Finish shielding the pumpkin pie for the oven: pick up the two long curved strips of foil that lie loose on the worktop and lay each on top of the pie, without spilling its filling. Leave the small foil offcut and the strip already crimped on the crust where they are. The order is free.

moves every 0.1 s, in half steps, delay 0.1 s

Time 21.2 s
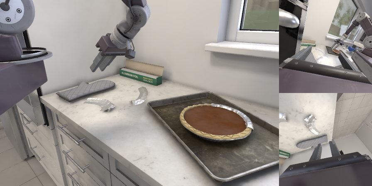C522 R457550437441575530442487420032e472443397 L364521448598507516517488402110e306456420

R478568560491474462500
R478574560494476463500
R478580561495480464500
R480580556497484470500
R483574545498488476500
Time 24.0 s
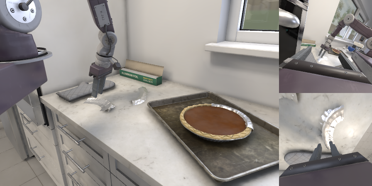C522 R450584460471595512459500409032e457462425 L364521448598507516517488402110e306456420

R499510498
R501510497
R501510497
R501510497
R499510498
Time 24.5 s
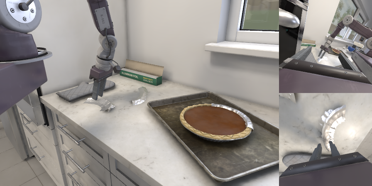C522 R450587460471595512460500409032e458465426 L364521448598507516517488402110e306456420

R500510500
R500510500
R501510497
R501510497
R499510498
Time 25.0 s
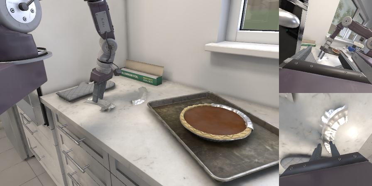C522 R450590460471595512460500409032e458468427 L364521448598507516517488402110e306456420

R499498498
hold
R500500500
hold
hold
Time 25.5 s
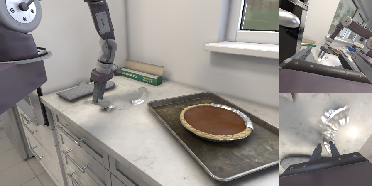C522 R450591460471595512460499409032e458468427 L364521448598507516517488402110e306456420

hold
hold
R499498498502500499497
hold
hold
hold
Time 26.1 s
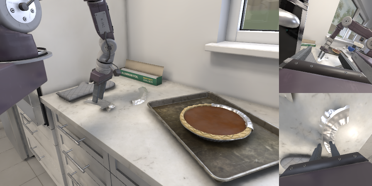C522 R450591460472595513460500409029e458468427 L364521448598507516517488402110e306456420

R501498497500500500497
hold
R500498500500500500497
hold
R499498498500500500497
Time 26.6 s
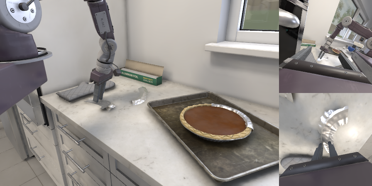C522 R450590460472595513459500409023e458468427 L364521448598507516517488402110e306456420

hold
R501498497500500500497
hold
R499500498500500500497
hold
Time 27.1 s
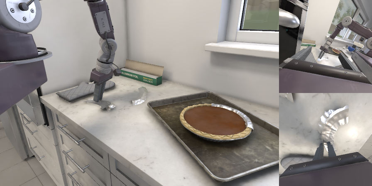C522 R450590460472595512460500409014e458468427 L364521448598507516517488402110e306456420

R499498498500500500497
hold
R501498497500500500497
hold
R499498498500500500497
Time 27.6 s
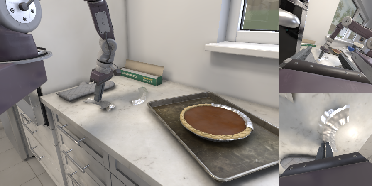C522 R450590460472595512460500409006e458468427 L364521448598507516517488402110e306456420

hold
hold
R501488497
R501476497
R499464498
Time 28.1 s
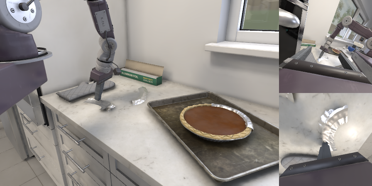C522 R450588460472595512460500409000e458466426 L364521448598507516517488402110e306456420

R499460498
R498464496
R500470496
R501482497
hold
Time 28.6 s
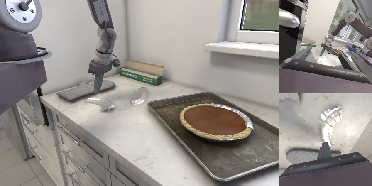C522 R450580460472595512460500409000e456459424 L364521448598507516517488402110e306456420

hold
hold
R499498498500500500532
hold
hold
hold
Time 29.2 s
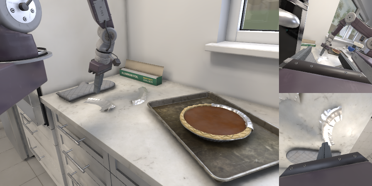C522 R450580460472595512460500409030e456459424 L364521448598507516517488402110e306456420

hold
hold
R498520501
R496540502502498499500
R496542502
R498532501
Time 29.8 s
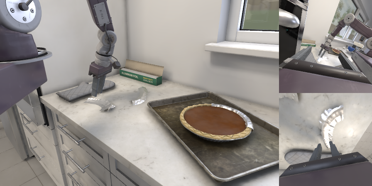C522 R449584460472595512460500408032e457463425 L364521448598507516517488402110e306456420

R499522498
R501514497
R501506497
hold
hold
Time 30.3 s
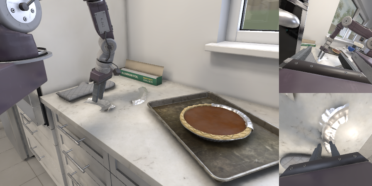C522 R449590461472595512460500408032e457468427 L364521448598507516517488402110e306456420

R499500498501500502497
hold
R499498498500500500497
hold
R499498498500500500497
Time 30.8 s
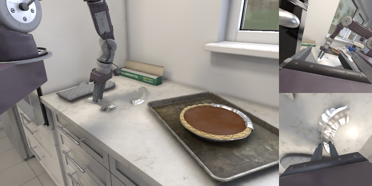C522 R449590461472595513460500408026e458468427 L364521448598507516517488402110e306456420

hold
R501498497500500500497
hold
R501498497500500500497
hold
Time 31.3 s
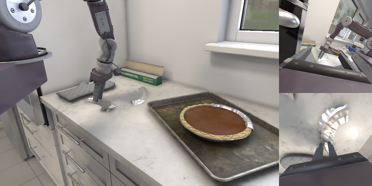C522 R449590461471595512461500408017e458468427 L364521448598507516517488402110e306456420

R499500498500500500497
hold
R499498498500500500497
hold
R499498498500500500497
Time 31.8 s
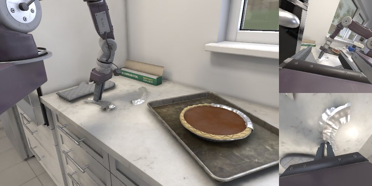C522 R449590461471595512460500408011e457468427 L364521448598507516517488402110e306456420

hold
R499498498502500499497
hold
hold
hold
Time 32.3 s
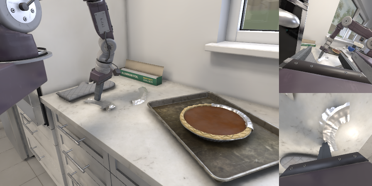C522 R449590461472595513460501408000e457468427 L364521448598507516517488402110e306456420

hold
R501492497
R501484497500500500536
R501478497
R499476498
R499480498
R499488498
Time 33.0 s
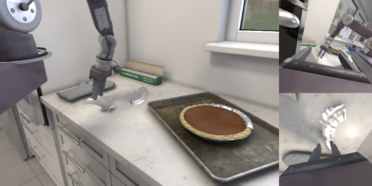C522 R449586461472595513460501408036e457464426 L364521448598507516517488402110e306456420

hold
hold
hold
R497508495500494500500
R494516494500490500500
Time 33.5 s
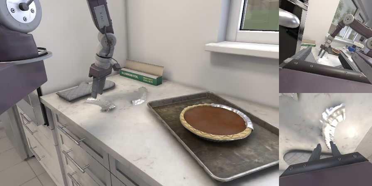C522 R449586461472595512462500408036e457464426 L364521448598507516517488402110e306456420

R495520496500492500500
R498520496
R499516498
R499512498
hold
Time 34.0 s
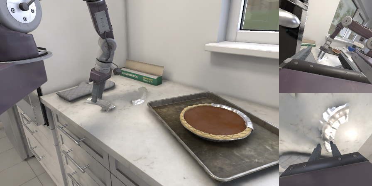C522 R448591460471595511465500406036e457468428 L364521448598507516517488402110e306456420

hold
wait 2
R501500497500500500497
hold
hold
R500500500500500500497
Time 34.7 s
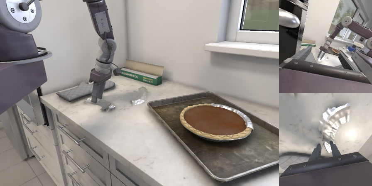C522 R448591460471595511465500406033e457468428 L364521448598507516517488402110e306456420

hold
R500500500500500500497
hold
R501500497503500501497
hold
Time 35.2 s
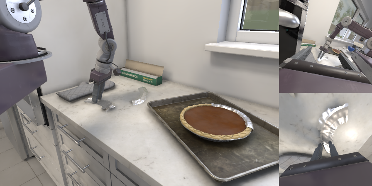C522 R448591460471595510465500406027e457468428 L364521448598507516517488402110e306456420

R501500497500500500497
hold
R500500500500500500497
hold
R499500498500500500497
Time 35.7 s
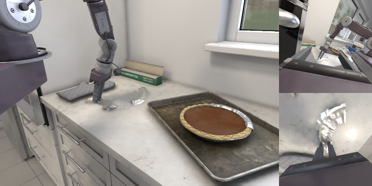C522 R449591460471595511465500406018e457468428 L364521448598507516517488402110e306456420

hold
R499500498502500499497
hold
R499500498500500500497
hold
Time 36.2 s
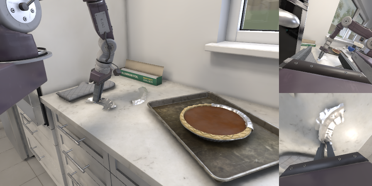C522 R448591460471595511465501406008e457468428 L364521448598507516517488402110e306456420

R502500499500500500497
hold
hold
R499500498500500500497
hold
